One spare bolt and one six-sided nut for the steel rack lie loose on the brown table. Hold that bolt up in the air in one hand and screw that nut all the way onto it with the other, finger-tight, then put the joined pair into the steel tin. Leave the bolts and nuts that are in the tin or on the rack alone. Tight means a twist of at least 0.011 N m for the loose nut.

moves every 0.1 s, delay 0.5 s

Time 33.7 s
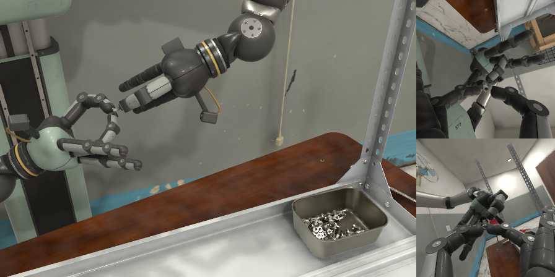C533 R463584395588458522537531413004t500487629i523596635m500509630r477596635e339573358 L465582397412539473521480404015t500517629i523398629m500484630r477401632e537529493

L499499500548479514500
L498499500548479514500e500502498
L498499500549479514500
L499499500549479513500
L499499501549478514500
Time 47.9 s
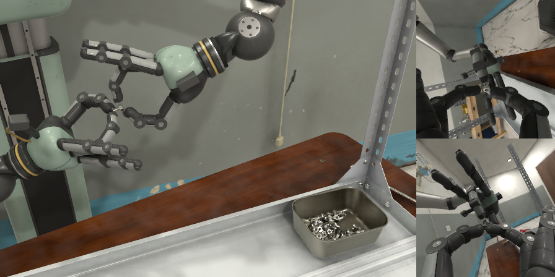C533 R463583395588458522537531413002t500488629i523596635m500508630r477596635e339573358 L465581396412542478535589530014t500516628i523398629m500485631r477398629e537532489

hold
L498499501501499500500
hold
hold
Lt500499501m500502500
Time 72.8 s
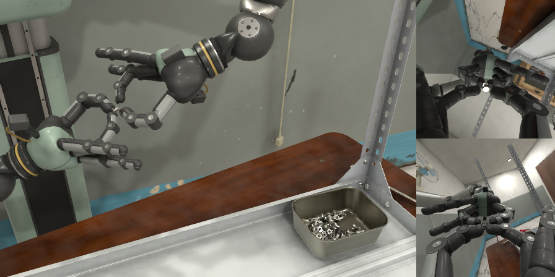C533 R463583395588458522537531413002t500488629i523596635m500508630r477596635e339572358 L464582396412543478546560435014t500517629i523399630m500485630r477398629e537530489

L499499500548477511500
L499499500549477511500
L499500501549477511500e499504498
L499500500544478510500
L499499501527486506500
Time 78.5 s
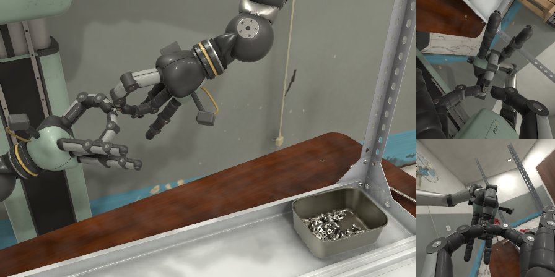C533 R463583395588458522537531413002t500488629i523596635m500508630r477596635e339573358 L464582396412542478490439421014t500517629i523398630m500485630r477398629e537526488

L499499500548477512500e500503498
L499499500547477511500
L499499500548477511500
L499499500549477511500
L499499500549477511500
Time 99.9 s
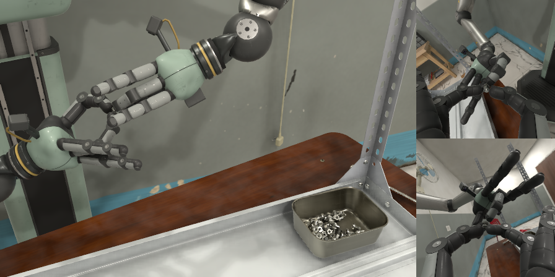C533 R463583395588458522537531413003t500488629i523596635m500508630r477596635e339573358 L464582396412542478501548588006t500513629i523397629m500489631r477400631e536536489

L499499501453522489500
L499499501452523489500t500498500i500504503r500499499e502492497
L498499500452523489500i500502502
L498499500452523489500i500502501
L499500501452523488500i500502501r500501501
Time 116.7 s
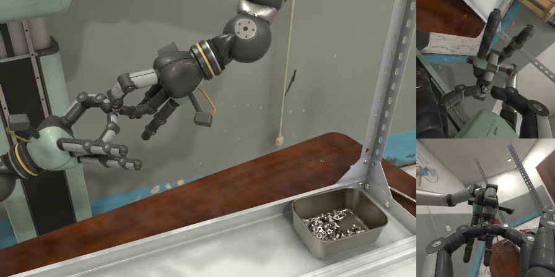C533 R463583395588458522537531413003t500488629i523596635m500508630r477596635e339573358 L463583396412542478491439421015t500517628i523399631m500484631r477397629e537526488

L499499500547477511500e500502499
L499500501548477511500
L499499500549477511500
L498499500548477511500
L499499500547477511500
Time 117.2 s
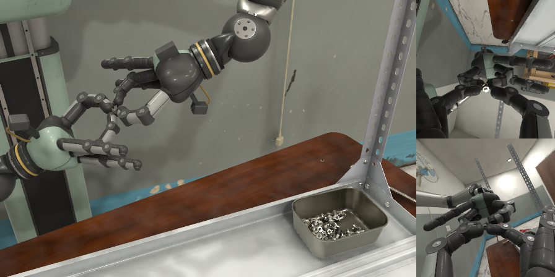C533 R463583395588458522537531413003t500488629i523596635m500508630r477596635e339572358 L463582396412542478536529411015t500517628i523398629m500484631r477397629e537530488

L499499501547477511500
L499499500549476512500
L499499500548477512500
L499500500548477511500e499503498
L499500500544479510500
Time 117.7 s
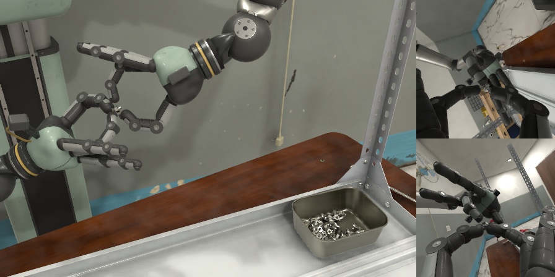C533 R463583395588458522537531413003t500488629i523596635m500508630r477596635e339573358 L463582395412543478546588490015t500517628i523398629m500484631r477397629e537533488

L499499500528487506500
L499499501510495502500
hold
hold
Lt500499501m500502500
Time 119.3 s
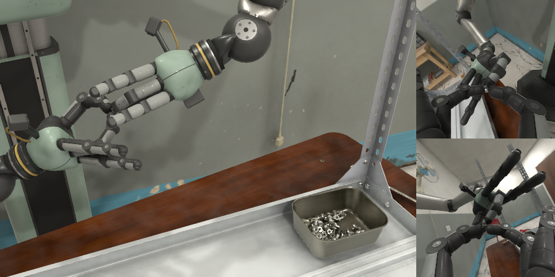C533 R463584395588458523537531413003t500488629i523596635m500508630r477596635e339573358 L463582395412542478501548588006t500515630i523398629m500491631r477397629e536536488

L498499501452523489500
L498499501451523489500e502491498
L499500501451523489500
L499500501451523488500
L499500501452523488500
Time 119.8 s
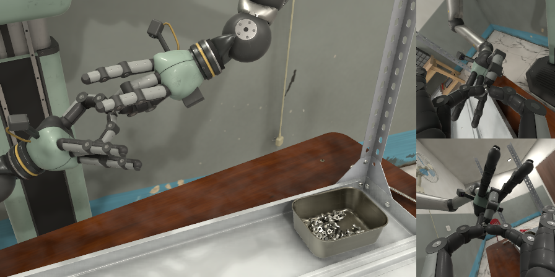C533 R463583395588458522537531413003t500488629i523596635m500508630r477596635e339573358 L463582395412542478526581553005t500514629i523404634m500491631r477402633e536535488

L499500501453523488500
L498500500451524488500
L498500500451524489500
L499500500451523489500e501493497
L499500500451523488500
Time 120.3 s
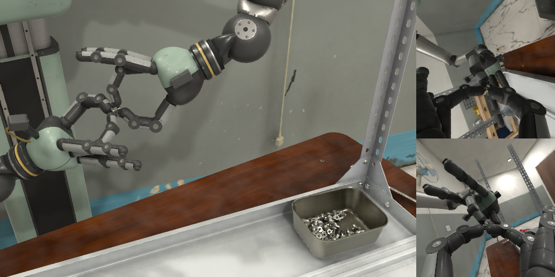C533 R463584395588458522537531413003t500488629i523596635m500508630r477596635e339573358 L463582396412542478548580464005t500513629i523405635m500491630r477405635e537531489

L499500501452523488500
L498500500452523489500
L498500500451523489500
L499499500452523488500
L499499500452523488500e502492495
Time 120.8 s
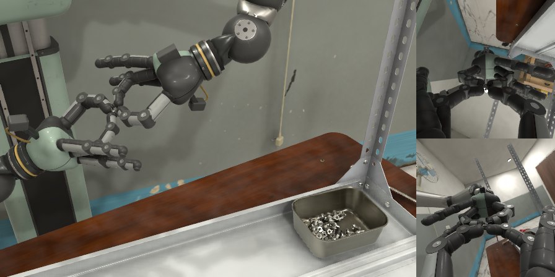C533 R463583395588458522537531413003t500488629i523596635m500509629r477596635e339572358 L463583396412542478522494403005t500513628i523405635m500490631r477405635e537528488

L498499500452523489500
L498499500454522489500
L498499500472514493500
L498499500491505498500m500502499
Lm500501500
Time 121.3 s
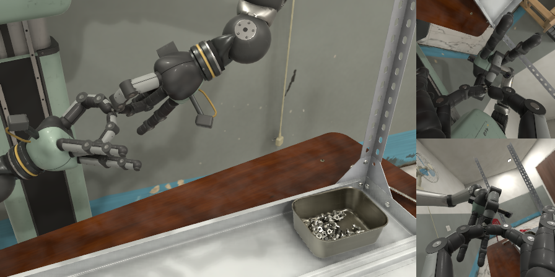C533 R463583395588458522537531413003t500488629i523596635m500509629r477596635e339573358 L463583396412543478474419447005t500513628i523405635m500490631r477405635e537525487

Lt500501500m500499500
L498500501
Lt500502500m500499500
Lt500502500m500498500
Lt500504500m500496500
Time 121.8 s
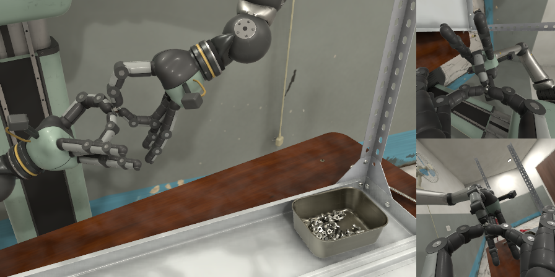C533 R463583395588458522537531413003t500488629i523596635m500509629r477596635e339573358 L463583395412542478458409493005t500513628i523405635m500490631r477405635e537524487

Lt500503500m500496500
Lt500502500i500498499r500498499
Li500495497r500496497
L499499501503498500500i500495496r500495496
L499499501520490504500i500496497r500496496
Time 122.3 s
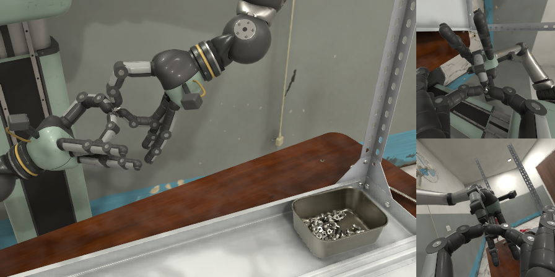C533 R463583395588458522537531413003t500488629i523596635m500509630r477596635e339573358 L463583395412542478458409493008t500514628i523405635m500488631r477405635e537524487

L499499501538482509500t500500501i500498498r500497497
L499499500547477511500i500496496r500498498e500503498
L499499501548477511500i500497497r500498499
L499499501548477512500i500496497
L499499501548477511500
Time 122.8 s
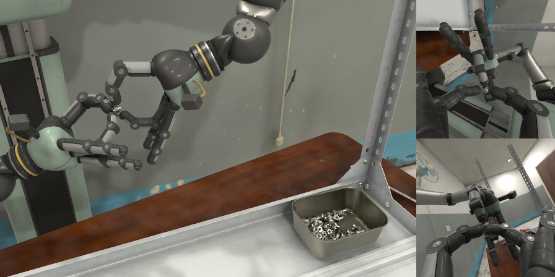C533 R463583395588458522537531413003t500488629i523596635m500508630r477596635e339573358 L463583396412543478462410479014t500517628i523401632m500485631r477400631e537524487

L499499500548477511500i500498498
L498499500548477511500
L498499501548477511500
L499499500549476511500e500503499
L499499500549476511500
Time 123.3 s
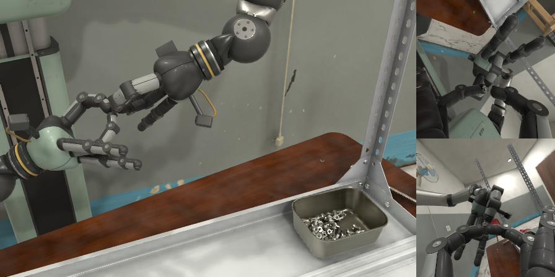C533 R463583395588458522537531413003t500488629i523596635m500508630r477596635e339573358 L463583396412542478505463407014t500517629i523398630m500485631r477397629e537527488

L499498500548477511500
L499499500548477512500
L499500501548477512500
L499499501548477511500
L499499500549477511500
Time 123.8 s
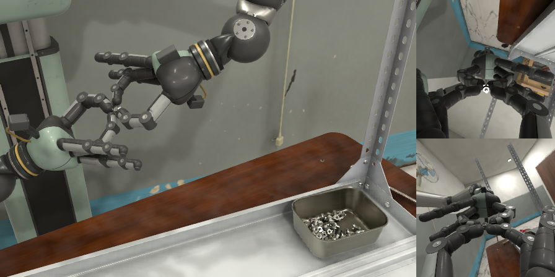C533 R463584395588458522537531413003t500488629i523596635m500508630r477596635e339573358 L463583396412543478542545421014t500517629i523397629m500485631r477397629e537530488

L498500500548477511500e499503498
L499500500548477511500
L499499500548477511500
L499499500545478511500
L499499500528486507500
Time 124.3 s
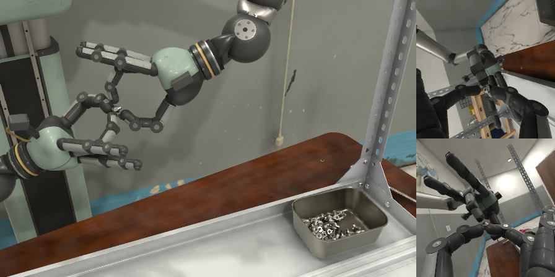C533 R463583395588458522537531413003t500488629i523596635m500508630r477596635e339573358 L463582395412542478541591511014t500517629i523398629m500485631r477397629e536534488

L499500501510495502500
hold
L499499501
Lt500498500m500502500
Lt500495500m500505500
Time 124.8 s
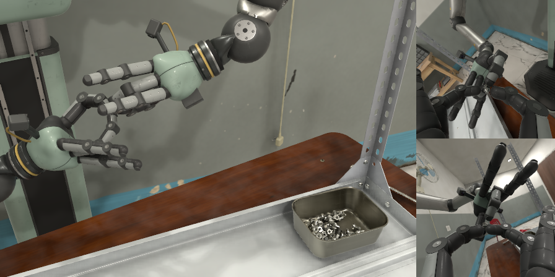C533 R463583395588458522537531413003t500488629i523596635m500508630r477596635e339573358 L463582395412542478502551586014t500517629i523398629m500485631r477397629e536537488

Lm500505500
Lt500496500m500505500
Lt500501500m500505500
Lt500500499m500501499
L498499500496502499500i500503502m500502498r500502501
L498499500479510495500t500497498i500505504r500503502
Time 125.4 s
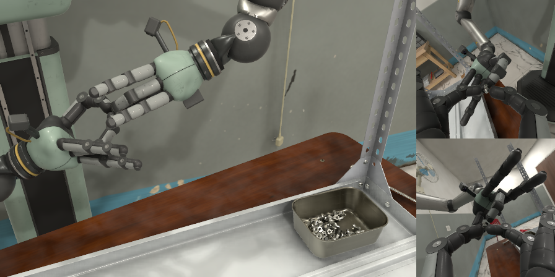C533 R463583395588458522537531413003t500488629i523596635m500509630r477596635e339573358 L463582395412542478501548588007t500514629i523398629m500489631r477397629e536537488

L499499501462519491500i500505504m500502499r500504503
L499499501453523489500t500498499r500504503e501493498
L498499501452523489500i500503503
L498499501452523489500r500503503
L498499501452523489500
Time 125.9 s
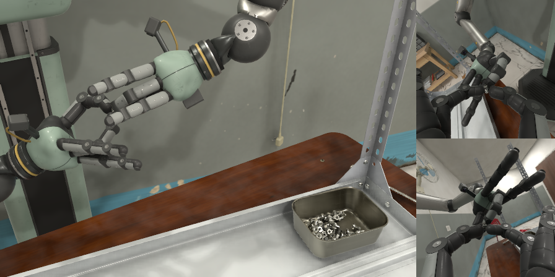C533 R463583395588458522537531413003t500488629i523596635m500509630r477596635e339573358 L463582395412542478508559580006t500514629i523400631m500491630r477400631e536536488

L499500501451523488500i500501500e502491498
L499500501451523488500i500499499
L499499501453523489500
L499500501452523489500i500501500r500500499
L499500500452523488500
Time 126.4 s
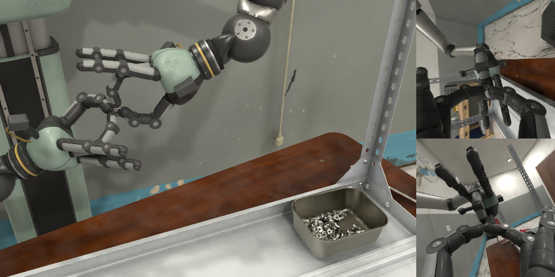C533 R463584395588458522537531413003t500488629i523596635m500509630r477596635e339573358 L463582396412542478544590494005t500513629i523404635m500491630r477403634e536533488

L498500500452523488500i500501501r500501500
L498500500451523489500
L499500501452523489500r500500501e501493497
L499500500451523488500t500499500
L499499500452523488500
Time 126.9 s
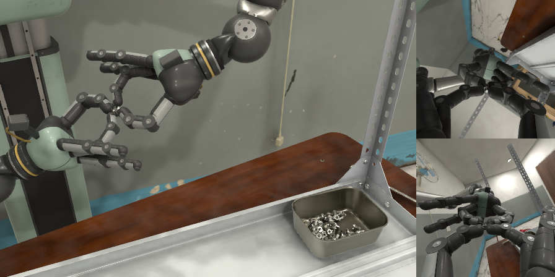C533 R463584395588458522537531413003t500488629i523596635m500509630r477596635e339573358 L463582396412542478537532413005t500513628i523405635m500491630r477405635e537530488

L498499500452523489500r500499499
L498499500452523489500r500497498
L499499500451524488500e500493496
L499499500455522489500r500499499
L498499500472513494500
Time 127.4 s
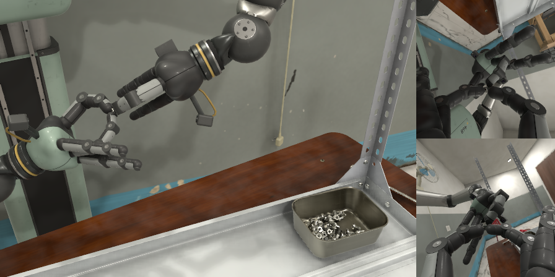C533 R463583395588458522537531413003t500488628i523596635m500509630r477596635e339573358 L463583396412543478488436424005t500513628i523405635m500490630r477405635e537527488

L498499500490504498500r500498498
Lt500501500i500498498m500501500r500496497
Lt500503500i500495496m500497500
L498499501501500500500t500504500i500493494m500495500
Lm500495500r500496497
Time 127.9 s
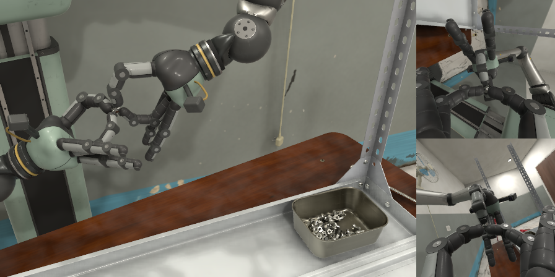C533 R463583395588458522537531413003t500488629i523596635m500509630r477596635e339573358 L463583395412542478459409491004t500513628i523405635m500490630r477404635e537524487

Lr500496496
hold
hold
L499500501503499501500
L499500501520490505500r500499499
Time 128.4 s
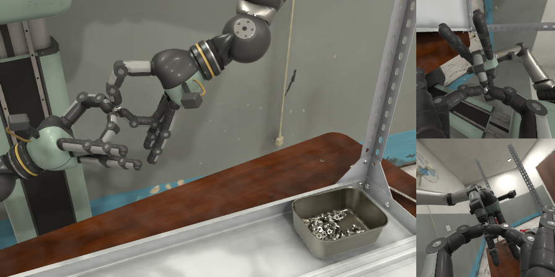C533 R463583395588458523537531413003t500488629i523596635m500509630r477596635e339573358 L463583396412542478458409493011t500516628i523399630m500486630r477401633e537524487

L499499500539481509500e500503499
L499499501548477511500t500501501
L499499501548477511500
L499499501548477511500
L499499501549477511500
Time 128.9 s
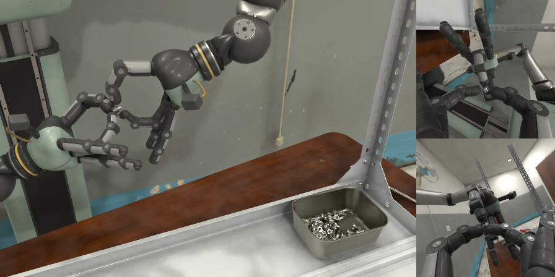C533 R463583395588458522537531413003t500488629i523596635m500509630r477596635e339573358 L463583396412542478462410479014t500516628i523398629m500485630r477398629e537525487

L499499500549477511500
L498499500549476511500e500504498
L498499500549476511500
L499499501548477511500
L499499501549476512500
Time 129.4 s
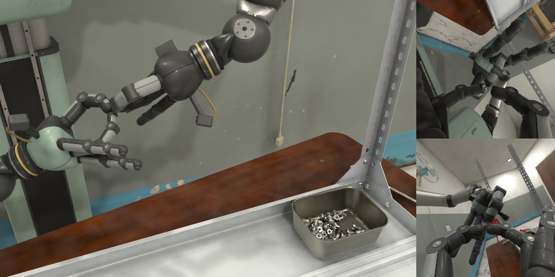C533 R463583395588458522537531413003t500488629i523596635m500509630r477596635e339573358 L463583396412542478510472405014t500517629i523398629m500485630r477398629e537528488

L499499500548477511500
L499499500547477511500e499505499
L498499500548477511500
L498499501548477512500
L499500500548477511500e499503499
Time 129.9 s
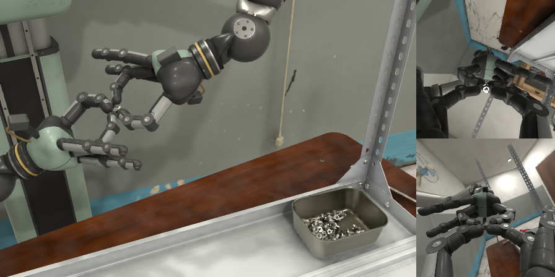C533 R463583395588458522537531413003t500488629i523596635m500509630r477596635e339573358 L463582396412542478546561435015t500517629i523398629m500485630r477398629e537531488

L500500500548477511500
L499499500547477511500
L499499500548477511500
L499499500544479510500
L499500500528486507500
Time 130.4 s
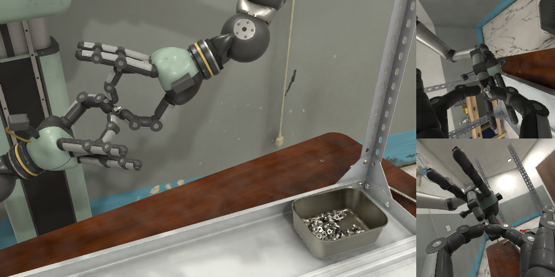C533 R463583395588458522537531413003t500488629i523596635m500509630r477596635e339573358 L463582395412543478535588531015t500517629i523398629m500485630r477398629e536533488

L499500501510495502500
L499499501
hold
hold
hold
